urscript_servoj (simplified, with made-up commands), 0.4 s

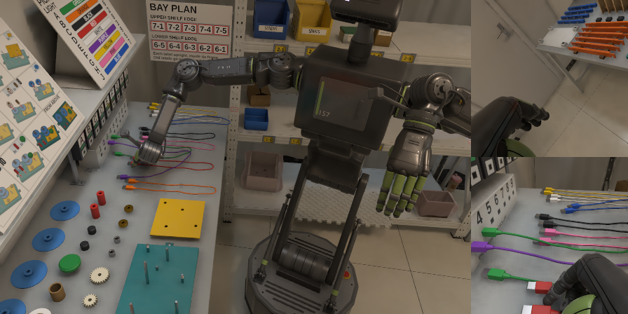R joints 65 72 -102 77 -120 93 16, 300 -655 14, 10 -56 -82, -98 -18 0, 7, tips 16 31 124, 15 63 126, 6 43 74, -10 40 66, -21 39 60. L joints 103 49 -70 115 76 -98 63, 461 177 372, 0 0 -100, -100 0 0, 96, tips 15 12 123, 21 -106 124, 4 -106 125, -13 -107 122, -28 -104 102. Torso joints 455. Base. Camera 1153 124 889, -73 -32 -60, -44 90 6
right: servoj([1.1385, 1.2644, -1.7808, 1.3430, -2.0948, 1.6295, 0.2824])
right: rq_move(235)
right: set_thumb([0.016, 0.031, 0.124])
right: set_index([0.015, 0.063, 0.126])
right: set_middle([0.006, 0.043, 0.074])
right: set_ring([-0.010, 0.040, 0.066])
right: set_little([-0.021, 0.039, 0.060])
left: servoj([1.7981, 0.8470, -1.2238, 2.0150, 1.3341, -1.7091, 1.1047])
left: rq_move(0)
left: set_thumb([0.015, 0.012, 0.123])
left: set_index([0.021, -0.106, 0.124])
left: set_middle([0.004, -0.106, 0.125])
left: set_ring([-0.013, -0.107, 0.122])
left: set_little([-0.028, -0.104, 0.102])
set_torso([0.455])
set_base([0.000, 0.000, 0.0000])

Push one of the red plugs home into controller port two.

right: servoj([1.1326, 1.2591, -1.7823, 1.3357, -2.0931, 1.6211, 0.2804])
right: rq_move(255)
right: set_thumb([0.015, 0.037, 0.124])
right: set_index([0.017, 0.054, 0.125])
right: set_little([-0.022, 0.039, 0.059])
left: servoj([1.7983, 0.8438, -1.2249, 2.0119, 1.3331, -1.7093, 1.1045])
set_base([0.000, 0.000, 0.0002])
